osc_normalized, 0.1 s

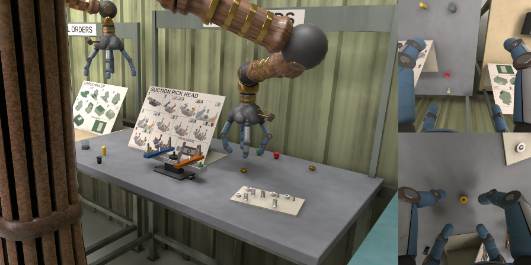R 597 -269 95, 1 1 -100, -60 80 1, 95, tips 0 -63 179, 50 0 179, 0 52 179, -51 0 179. L 566 470 319, 0 0 -100, -73 68 0, 195, tips 0 110 179, 110 0 179, 0 -109 179, -110 0 179. Base. Camera -524 -940 507, 76 60 -26, 63 -78 3

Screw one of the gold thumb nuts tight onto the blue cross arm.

[0.005, -0.004, -0.059, -0.008, 0.009, 0.002, 0.25, 0.000, 0.024, 0.000, -0.022, 0.000, 0.000, 0.000, -0.022, 0.000, 0.022, 0.000, 0.000, 0.000, 0.000, 0.000, 0.000, 0.000, 0.000, -1.00, 0.000, 0.000, 0.000, 0.000, 0.000, 0.000, 0.000, 0.000, 0.000, 0.000, 0.000, 0.000, 0.000, 0.000, 0.000]
